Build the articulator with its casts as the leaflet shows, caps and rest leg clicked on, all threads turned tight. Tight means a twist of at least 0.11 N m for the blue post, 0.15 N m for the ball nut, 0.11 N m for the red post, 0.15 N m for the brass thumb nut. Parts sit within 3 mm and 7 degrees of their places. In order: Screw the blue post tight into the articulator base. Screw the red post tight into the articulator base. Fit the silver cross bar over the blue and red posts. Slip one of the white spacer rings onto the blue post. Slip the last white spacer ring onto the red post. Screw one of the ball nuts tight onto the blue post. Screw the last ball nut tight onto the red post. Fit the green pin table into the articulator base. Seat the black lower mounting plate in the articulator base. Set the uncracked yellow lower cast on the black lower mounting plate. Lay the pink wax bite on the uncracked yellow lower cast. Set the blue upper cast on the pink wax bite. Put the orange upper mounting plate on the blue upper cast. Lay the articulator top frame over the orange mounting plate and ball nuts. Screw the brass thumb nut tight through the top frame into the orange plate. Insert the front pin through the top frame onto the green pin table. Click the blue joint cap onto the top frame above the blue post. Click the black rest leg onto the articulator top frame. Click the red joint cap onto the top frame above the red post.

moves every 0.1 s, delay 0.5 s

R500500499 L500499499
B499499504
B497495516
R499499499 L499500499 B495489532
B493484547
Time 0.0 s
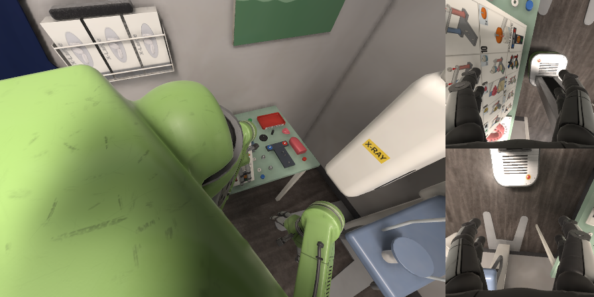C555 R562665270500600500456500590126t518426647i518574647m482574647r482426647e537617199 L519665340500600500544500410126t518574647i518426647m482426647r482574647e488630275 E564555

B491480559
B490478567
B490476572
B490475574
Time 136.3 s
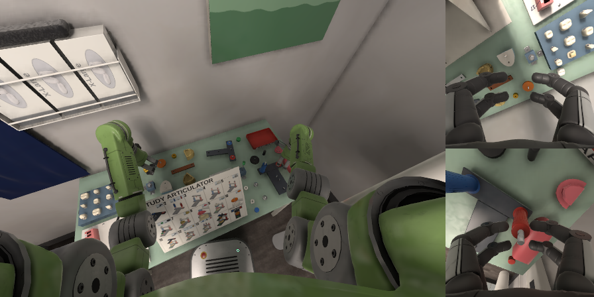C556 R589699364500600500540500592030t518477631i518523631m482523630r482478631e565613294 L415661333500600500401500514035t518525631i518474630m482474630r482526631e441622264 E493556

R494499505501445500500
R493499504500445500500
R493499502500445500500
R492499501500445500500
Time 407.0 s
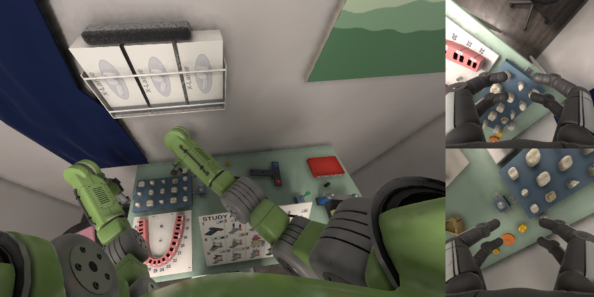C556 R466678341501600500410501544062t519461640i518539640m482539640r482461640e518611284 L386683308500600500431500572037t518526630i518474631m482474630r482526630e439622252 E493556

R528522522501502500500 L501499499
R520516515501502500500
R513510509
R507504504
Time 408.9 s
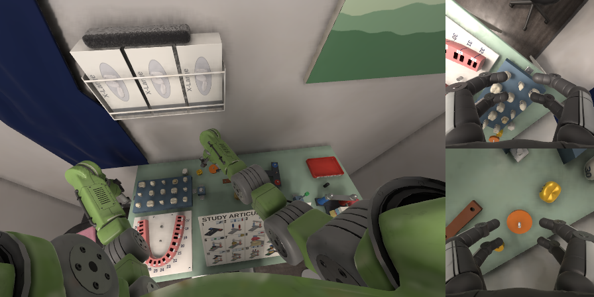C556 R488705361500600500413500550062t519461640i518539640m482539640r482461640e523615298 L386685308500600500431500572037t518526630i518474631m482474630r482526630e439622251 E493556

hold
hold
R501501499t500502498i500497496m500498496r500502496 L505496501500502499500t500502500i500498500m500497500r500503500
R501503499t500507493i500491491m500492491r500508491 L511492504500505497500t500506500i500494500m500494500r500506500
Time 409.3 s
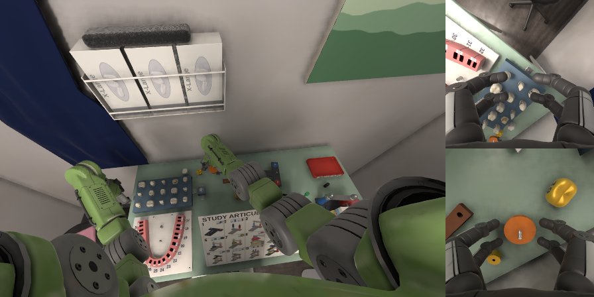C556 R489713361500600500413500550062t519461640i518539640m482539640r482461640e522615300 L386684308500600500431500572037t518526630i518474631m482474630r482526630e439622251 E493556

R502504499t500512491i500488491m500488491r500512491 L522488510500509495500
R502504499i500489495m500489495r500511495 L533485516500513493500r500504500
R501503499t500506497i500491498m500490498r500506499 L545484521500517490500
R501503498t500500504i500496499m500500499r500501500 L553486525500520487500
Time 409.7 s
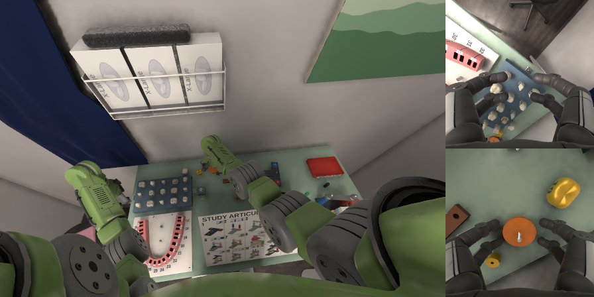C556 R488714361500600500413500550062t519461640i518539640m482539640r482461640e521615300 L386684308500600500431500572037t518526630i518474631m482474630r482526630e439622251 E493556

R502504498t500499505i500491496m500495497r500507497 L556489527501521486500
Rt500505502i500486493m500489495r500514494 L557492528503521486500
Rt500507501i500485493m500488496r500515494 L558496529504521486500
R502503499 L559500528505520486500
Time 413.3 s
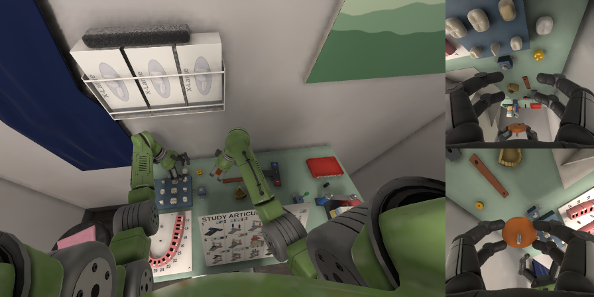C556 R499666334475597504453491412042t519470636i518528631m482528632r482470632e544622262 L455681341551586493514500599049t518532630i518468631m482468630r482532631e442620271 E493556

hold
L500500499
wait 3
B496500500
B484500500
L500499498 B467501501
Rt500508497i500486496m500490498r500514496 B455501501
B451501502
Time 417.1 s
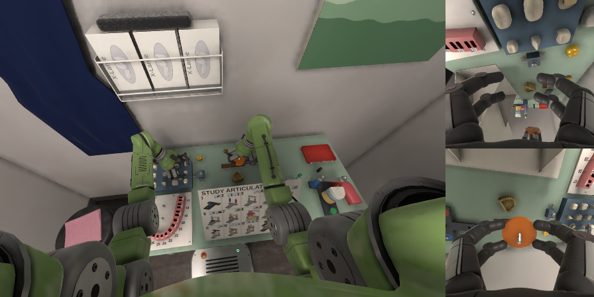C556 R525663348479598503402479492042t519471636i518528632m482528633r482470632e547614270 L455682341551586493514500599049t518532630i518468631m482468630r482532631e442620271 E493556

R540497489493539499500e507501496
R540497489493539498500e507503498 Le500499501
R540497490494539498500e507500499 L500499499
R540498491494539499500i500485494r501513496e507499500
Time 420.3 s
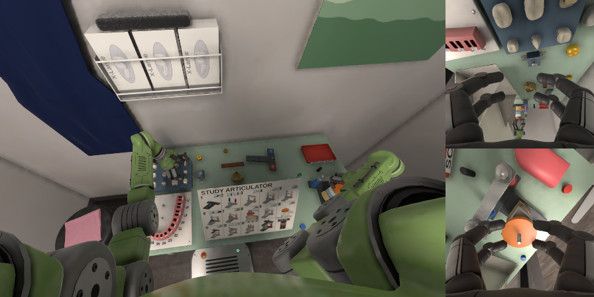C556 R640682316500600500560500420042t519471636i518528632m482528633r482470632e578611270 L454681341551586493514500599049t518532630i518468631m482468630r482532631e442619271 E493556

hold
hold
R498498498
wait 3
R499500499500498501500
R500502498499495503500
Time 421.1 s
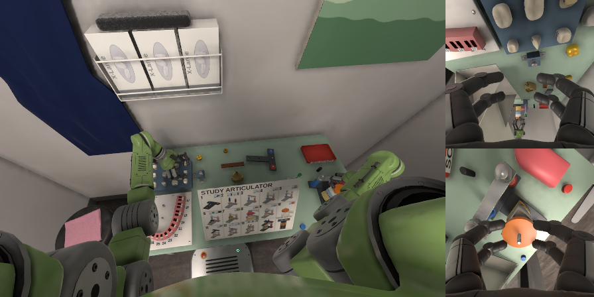C556 R640682316500600500560500420042t519471636i518528632m482528633r482470632e578611270 L454681341551586493514500599049t518532630i518468631m482468630r482532631e442619271 E493556

R500503497498494504500
R501503498
R500505499
R499499499
R498498498500500500500
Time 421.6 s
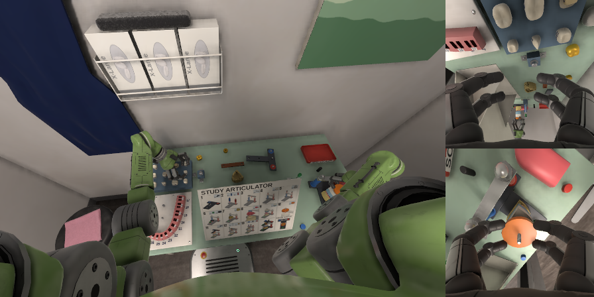C556 R640682315499600499561500421042t519471636i518528632m482528633r482470632e579610271 L454681341551586493514500599049t518532630i518468631m482468630r482532631e442619271 E493556

hold
R500500499
hold
hold
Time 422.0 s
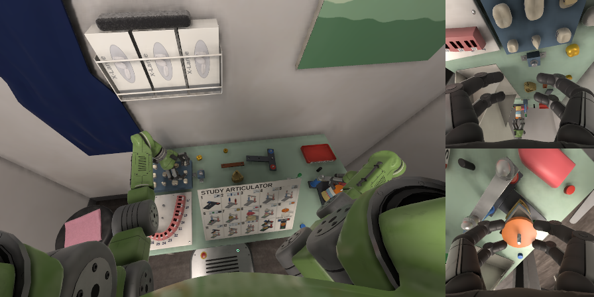C556 R640683315496600498565501424041t519471636i518528632m482528633r482470632e581610272 L455681341551586493514500599049t518532630i518468631m482468630r482532631e442619272 E493556

hold
R499498498
R499497499
R499497499
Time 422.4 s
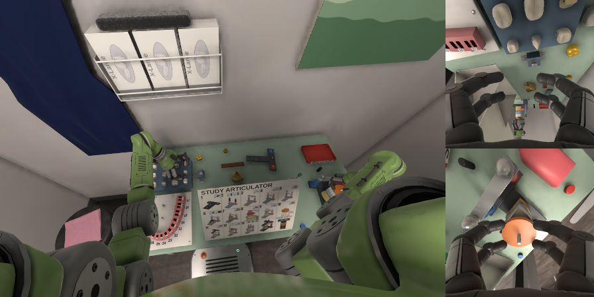C556 R640683315496600498565501424041t519471636i518528632m482528633r482470633e581610271 L454681341551586493514500599049t518532630i518468631m482468630r482532631e442619271 E493556

hold
hold
hold
hold
hold
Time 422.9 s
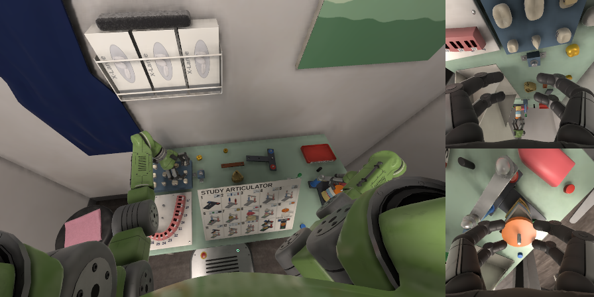C556 R640682315496600498565501424041t519471636i518528632m482528633r482470633e580610271 L454681341551586493514500599049t518532630i518468631m482468630r482532631e442619271 E493556

hold
R500500499499500501500
R501501499496499503500
R501502498495499503500
R501503499
R500504498
R499503499
R499502498
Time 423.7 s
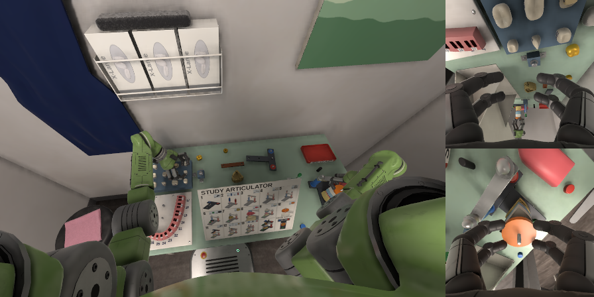C556 R640682315495600496565501424041t519471636i518528632m482528633r482470633e582609273 L454681341551586493514500599049t518532630i518468631m482468630r482532631e442619271 E493556

hold
hold
hold
R499501499t500507497i500489496m501492497r501510497
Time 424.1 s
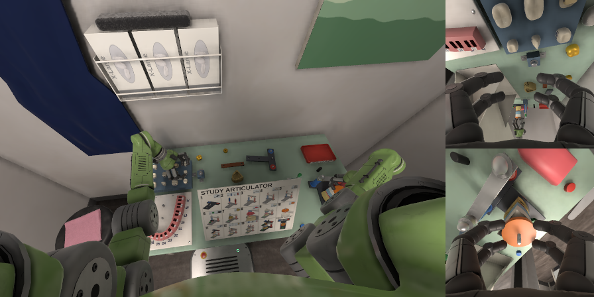C556 R641684314492599493565499424041t519471635i518528632m482528633r482470633e584609274 L454681341551586493514500599049t518532630i518468631m482468630r482532631e442619271 E493556

Rt500502500i500496499m500497499r500504499
R499499499t500499501i500501500m500501500r500500501
R499497499t500498502m500502500r500499502
R499496499t500497504i500502500m500502500r500497504
R500496499i500503500m500503500r500497505
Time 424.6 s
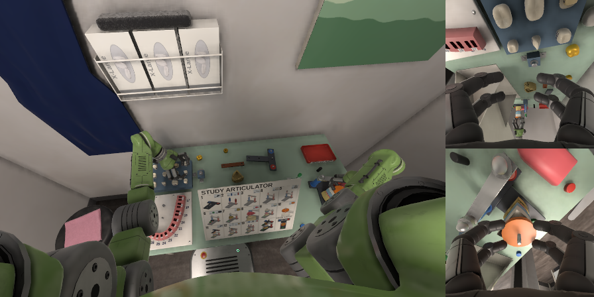C556 R641684314493599493565499424041t519471635i518528632m482528633r482470633e584609274 L454681341551586493514500599049t518532630i518468631m482468630r482532631e442619271 E493556

R500495499t500495506i500508505m500508503r500494508
R500494499t500496502i500509507m500509506r500495504
R499491499t500497499i500506506r500497500
R497486500500499500500t499499496m500502503
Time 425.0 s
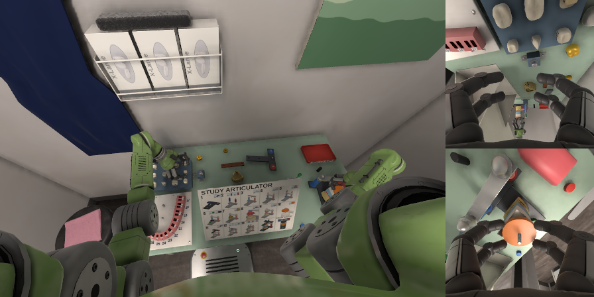C556 R641683314493599493565499424045t519468637i518529632m482530633r482469635e584608274 L454681341551586493514500599049t518532630i518468631m482468630r482532631e442619271 E493556

R490480506501493500500
R481476514502485501500r500499499
R468482523502474501500t500498500
R459492531503466502500
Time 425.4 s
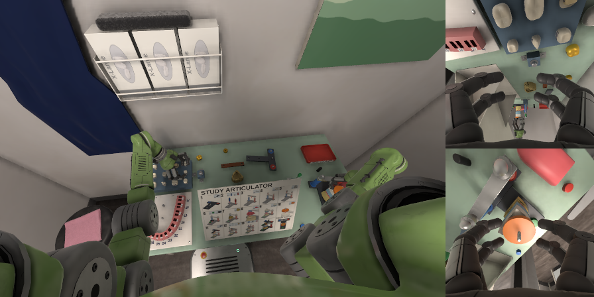C556 R641681314493599493565499424058t519464641i518538638m482539638r482463641e584607274 L454681341551586493514500599049t518532630i518468631m482468630r482532631e442619271 E493556

R453501535503462502500
R453505536504461502500
R453507535504461501500
R454507535504461501500e484511510 Le500499501
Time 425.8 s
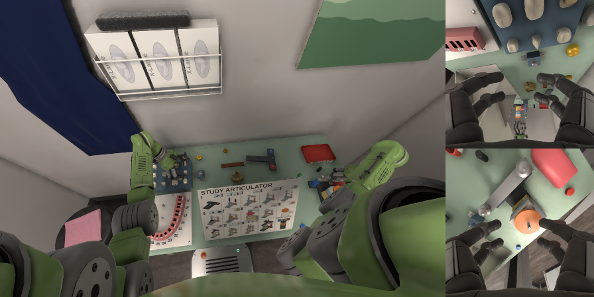C556 R634673320494600493580501440059t518463638i518538639m482538639r482462639e579605274 L454681341551586493514500599049t518532630i518468631m482468630r482532631e442619272 E493556

R454509535503461501500
R455514535503461501500
R456519534503462501500
R457523533503461501500
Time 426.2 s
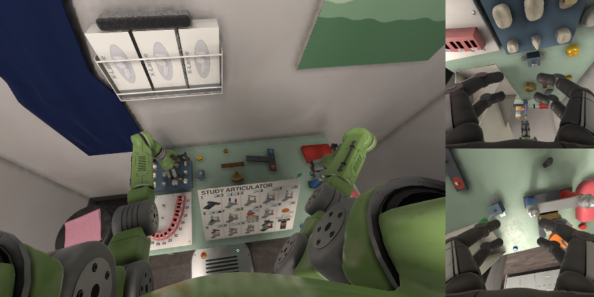C556 R615675336496600495600504492060t518462639i518538639m482538639r482462639e571608277 L455681341551586493514500599049t518532630i518468631m482468630r482532631e442619271 E493556

R458525532503461501500
R458525532503461500500
R458525532503462500500
R460524531503463500500
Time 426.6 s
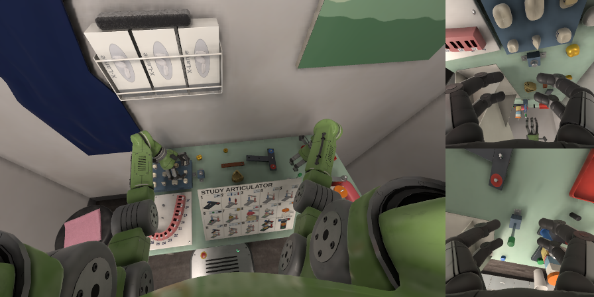C556 R596680351497600496588504547060t518462639i518538639m482538639r482462639e565612283 L455680341551586493514500599049t518532630i518468631m482468630r482532631e442618271 E493556

R465522527503467500500
R472519522502472500500
R481514514502481500500
R489509508502489500500
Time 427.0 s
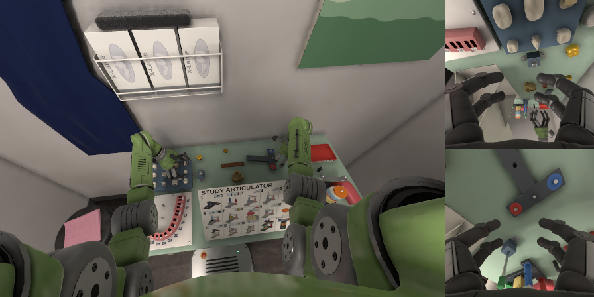C556 R578691365499600498549503587060t518462639i518538639m482538639r482462639e560615292 L455680341551586493514500599049t518532630i518468631m482468630r482532631e442618271 E493556

R496505502501495500500
hold
hold
hold
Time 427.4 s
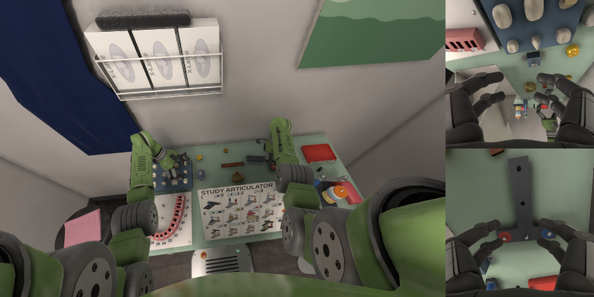C556 R566700375500600499510501599060t518462639i518538639m482538639r482462639e556615301 L455680341551586493514500599049t518532630i518468631m482468630r482532631e442618271 E493556

hold
hold
hold
hold
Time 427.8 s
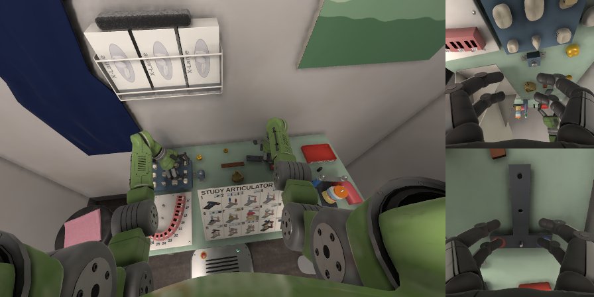C556 R565701376500600500505500600060t518462639i518538639m482538639r482462639e556615302 L455680341551586493514500599049t518532630i518468631m482468630r482532631e442618271 E493556

hold
R500499499
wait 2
R501503499t500504495i500495493m500495493r500505493e501493505
R501507500t500505493e501494507 Le500496502
R501514500i500495493m500495493r500504493
R501520499r500501497
R500520499t500501499
R500517499t500501502i500498499m500498499r500503499
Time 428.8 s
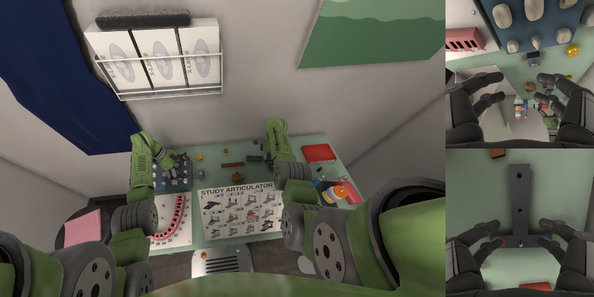C556 R565702376500600500506500600058t518463637i518537637m482537637r482464637e556615303 L455681341551586493514500599049t518532630i518468631m482468630r482532631e442618271 E493556

R500512499t500503503i500493498m500493498r500508498
R500508498t500500499i500501500m500501500r500500501
Rt500500498r500497501
R499500499t500499497i500504501r500496501
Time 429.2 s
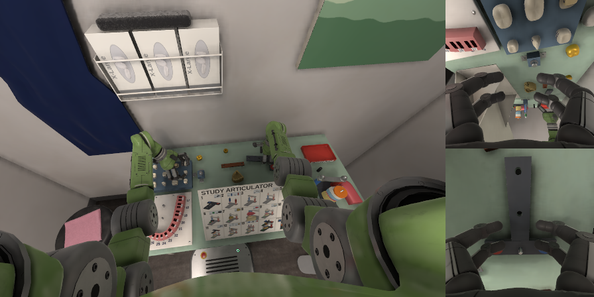C556 R565710376500600500506500600049t518467632i518532631m482532630r482468631e557614306 L455681341551586493514500599049t518532630i518468631m482468630r482532631e442618271 E493556

Rt500500499m500502501
R500499498
hold
hold
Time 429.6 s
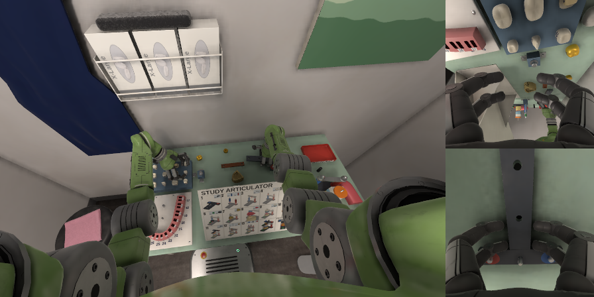C556 R565714376500600500506500600046t518468632i518530630m482530630r482470631e557614308 L455681341551586493514500599049t518532630i518468631m482468630r482532631e442618271 E493556

Rt500502500i500497500m500497500r500503500
Rt500508500i500492500m500491500r500508500
Rt500511500i500488500m500488500r500512500
Rt500506500i500490500m500490500r500507500
Rt500498500i500498500m500498500r500500499
Rt500503497i500492496m500492496r500508496
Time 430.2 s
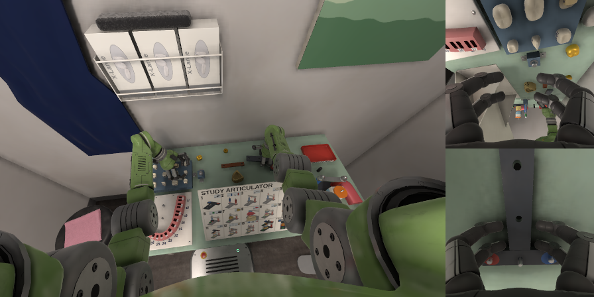C556 R565714376500600500506500600047t518468631i518532630m482532631r482469631e557614308 L455681341551586493514500599049t518532630i518468631m482468630r482532631e442618271 E493556

Rt500510494i500484491m500484491r500518491
Rt500515492i500479488m500478487r500524487
R500497499t500513494r500523488
R500492499m500479489r500522489
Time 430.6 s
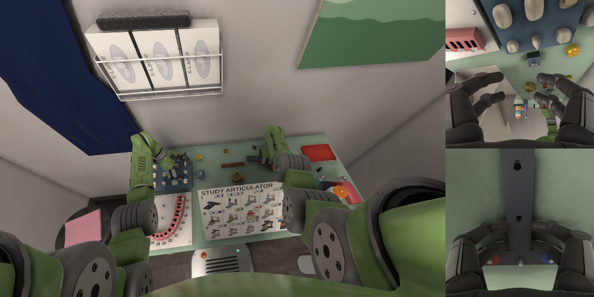C556 R565714376500600500506500600033t518475631i518524631m482524632r482475631e557614308 L455681341551586493514500599049t518532630i518468631m482468630r482532631e442618271 E493556

R502485498501499500500
R509475492501494500500
R519467485500488499500
R530461479500480499500
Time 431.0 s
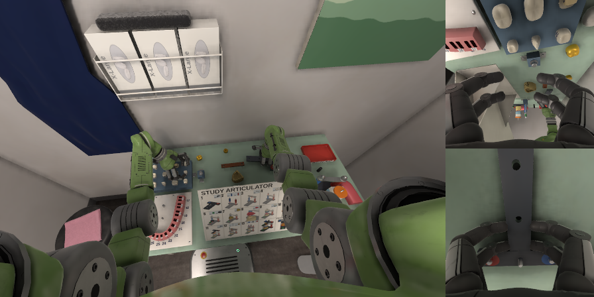C556 R565714376500600500506500600030t518476630i518522629m482523630r482477630e557614308 L455681341551586493514500599049t518532630i518468631m482468630r482532631e442617271 E493556

R539459474500475500500
R543459471499472500500
R544459471499471500500
R545460471499471500500
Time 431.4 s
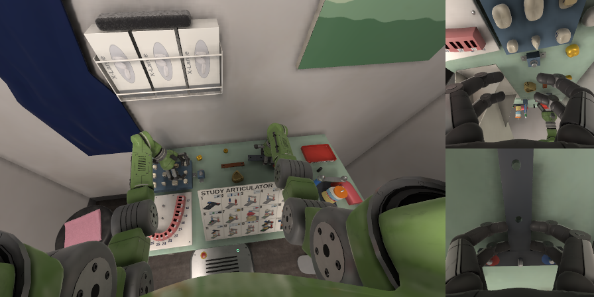C556 R569706373500600501497499600030t518476630i518522629m482523630r482477630e558616300 L455681341551586493514500599049t518532630i518468631m482468630r482532631e442617270 E493556

R546463470499471499500
R549470468499471499500
R552478466499472500500
R554487464499472500500
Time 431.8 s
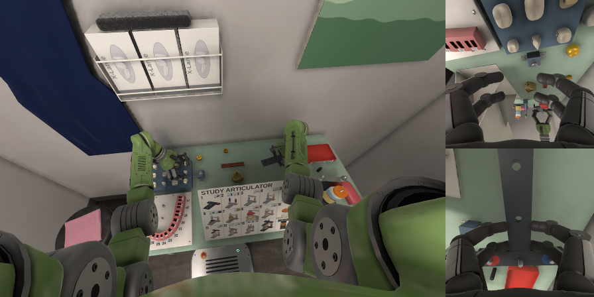C556 R586689362500600501460499592030t518476630i518522629m482523630r482477630e562617289 L454681341551586493514500599049t518532630i518468631m482468630r482532631e442617271 E493556

R553492465500472499500
R547496468500475499500
R540497473500480499500
R527499481499486499500
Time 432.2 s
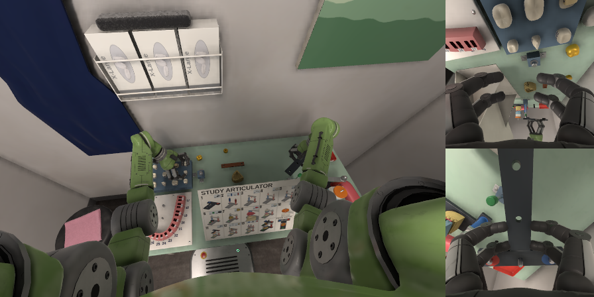C556 R606677349500600500426499568030t518476630i518522629m482523630r482477630e568615282 L455681341551586493514500599049t518532630i518468631m482468630r482532631e442617271 E493556

R516499489499491499500
R506499494
hold
R499498499
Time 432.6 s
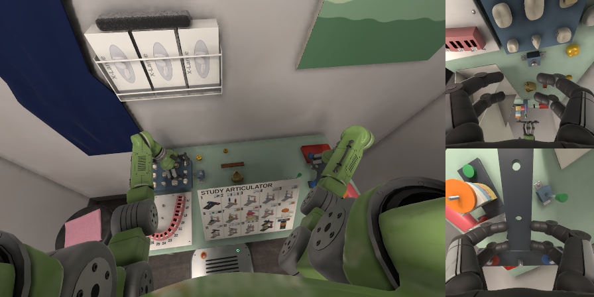C556 R626675336499600501407499537030t518476630i518522629m482523630r482477630e575616278 L454681341551586493514500599049t518532630i518468631m482468630r482532631e442618271 E493556

hold
B501500500
B507500500
B519500499
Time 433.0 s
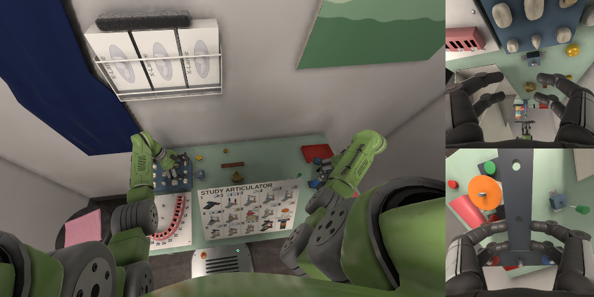C556 R631675333500600499404500530030t518476630i518522629m482523630r482477630e577616278 L454681341551586493514500599049t518532630i518468631m482468630r482532631e442617271 E493556

B532500499
B540499498
B542499498
B538500498
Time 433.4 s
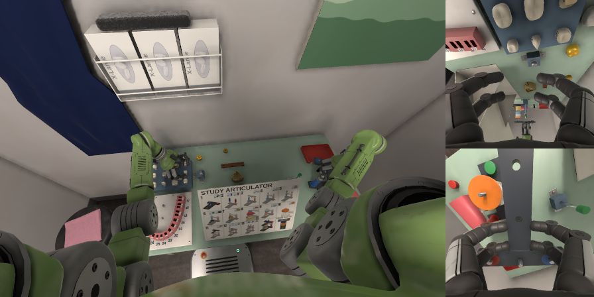C555 R631675334500600500405500530030t518476630i518522629m482523630r482477630e577617279 L454681341551586493514500599049t518532630i518468631m482468630r482532631e442618272 E493556

B529500499
B516500500
R500494490502500500500
hold
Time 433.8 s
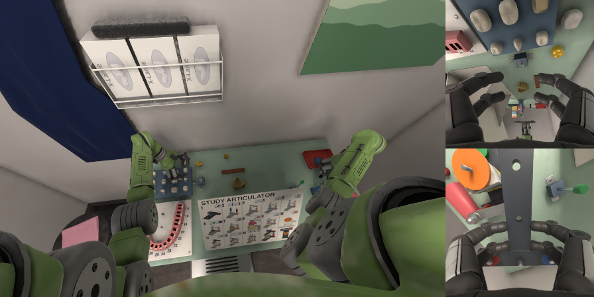C556 R631675334500600500405500530030t518476630i518522629m482523630r482477630e577616278 L454681342551586493514500599049t518532630i518468631m482468630r482532631e442617272 E493556

hold
hold
hold
hold
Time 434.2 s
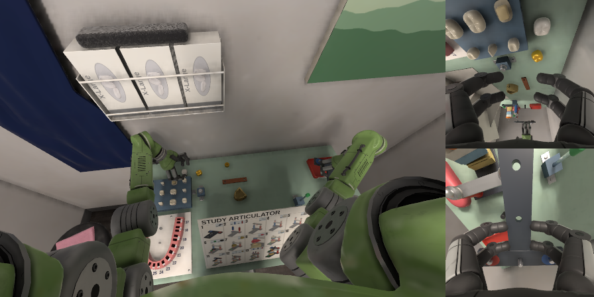C556 R631675331500600499405500530030t518476630i518522629m482523630r482477630e577616274 L455681339551586492514500599049t518532630i518468631m482468630r482532631e442617267 E493556

hold
hold
hold
R499497496
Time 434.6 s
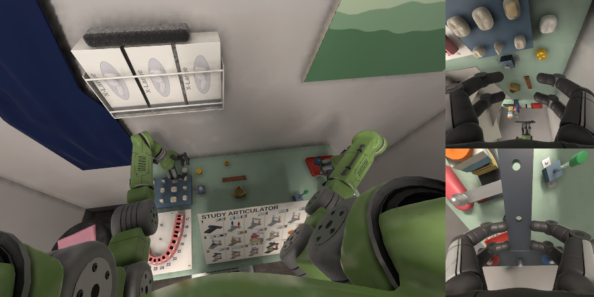C555 R631675334500600500405500530030t518476630i518522629m482523630r482477630e577617279 L454681342551586493514500599049t518532630i518468631m482468630r482532631e441618273 E493556

R499497497
R500496495500499500500
R501494488500497500500
R503491475500494500500
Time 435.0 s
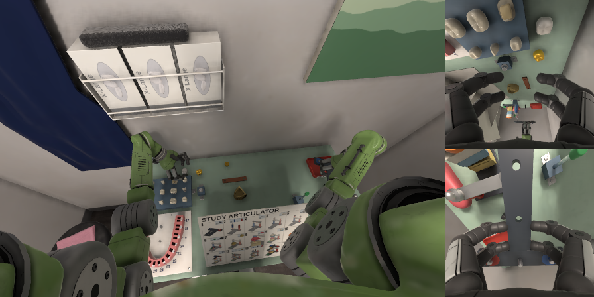C556 R631675333500600500405500530030t518476630i518522629m482523630r482477630e577617277 L454681341551586493514500599049t518532630i518468631m482468630r482532631e442617270 E493556

R505491461500492500500
R506493448500490500500
R507498442500489500500
R507503447500489500500
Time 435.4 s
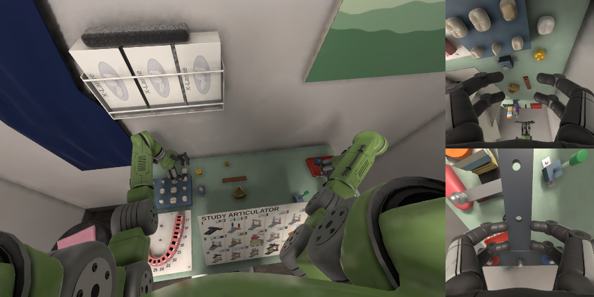C556 R631674331500600500404500528030t518476630i518522629m482523630r482477630e577617276 L454681341551586493514500599049t518532630i518468631m482468630r482532631e442617271 E493556

R505506457500491500500
R503507472500494500500
R502506485
R501502494499499500500
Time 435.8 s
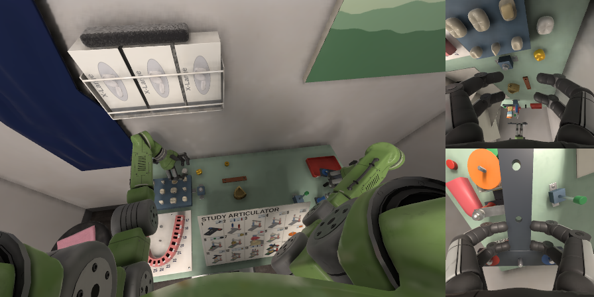C556 R634672312500600501401500514030t518476630i518522629m482523630r482477630e572619266 L454681341551586493514500599049t518532630i518468631m482468630r482532631e442618271 E493556

R500499497
hold
hold
hold
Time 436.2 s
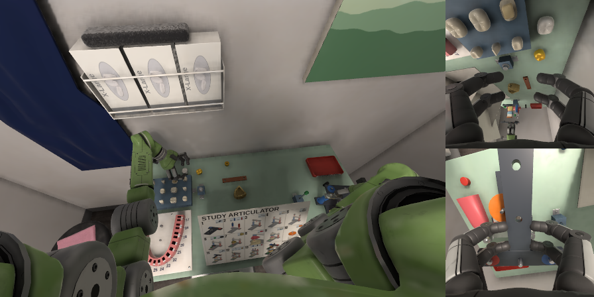C556 R636675299500600501400500505030t518476630i518522629m482523630r482477630e569622261 L454681341551586493514500599049t518532630i518468631m482468630r482532631e442617272 E493556

hold
hold
hold
hold
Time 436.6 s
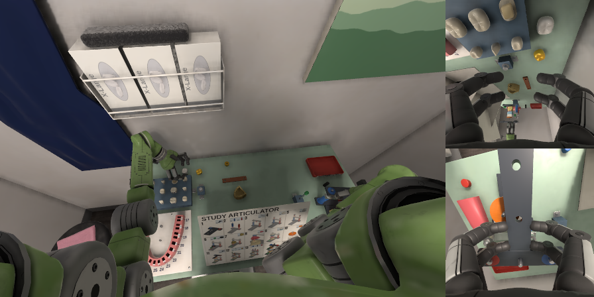C556 R636676299500600500400500505030t518476630i518522629m482523630r482477630e569622260 L454681341551586493514500599049t518532630i518468631m482468630r482532631e442618272 E493556

R499498499
hold
R498499500
hold
R499498499
hold
R501498498
R503499499
R505499499
